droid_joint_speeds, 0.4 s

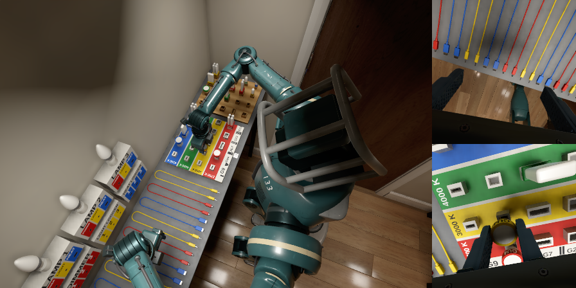R joints 91 44 -103 115 86 -79 78, 398 -157 76, 0 0 -100, -11 -99 0, 33. L joints -26 126 29 114 119 -76 37, 394 314 234, 0 0 -100, 0 -100 0, 110. Torso joints 419. Base. Camera 169 322 1045, 16 -46 -87, -96 -27 -4

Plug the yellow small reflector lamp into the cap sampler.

[-0.08, -0.02, -0.03, -0.04, -0.08, 0.06, 0.00, 1.00, 0.00, 0.00, 0.00, 0.00, 0.00, 0.00, 0.00, 0.00, 0.000, 0.000, 0.000, 0.000]
